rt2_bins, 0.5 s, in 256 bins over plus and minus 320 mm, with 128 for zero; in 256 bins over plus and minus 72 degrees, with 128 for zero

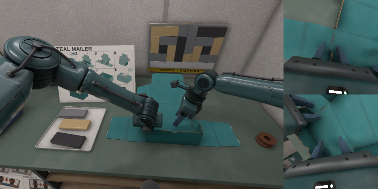R 503 -125 943, 3 30 -95, 95 -31 -7, 49. L 498 0 894, 42 -1 -91, -1 -100 0, 38. Base. Camera 114 5 1384, 77 4 -63, 5 -100 0

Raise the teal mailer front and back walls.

0 148 107 141 101 140 49 172 128 128 128 128 128 128 153 128 128 128
